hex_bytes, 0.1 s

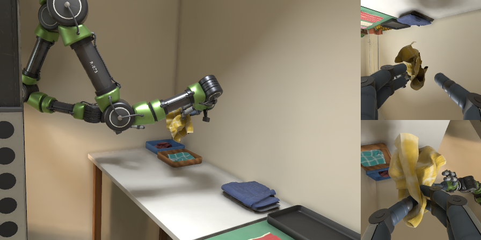R 36 253 1361, -60 56 57, -76 -17 -63, 0, tips 0 -8 146, 12 4 147, -12 4 147. L -145 321 1452, 96 14 -25, 25 -1 97, 43, tips 0 30 146, 12 -30 147, -12 -30 147. Base. Camera 1376, 1 20 98, 100 -6 0

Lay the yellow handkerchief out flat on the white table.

800800800800800800FFF8008008008008008008008008007FB7F9855800800800C5F8007967E78008487E78008507E7800800800
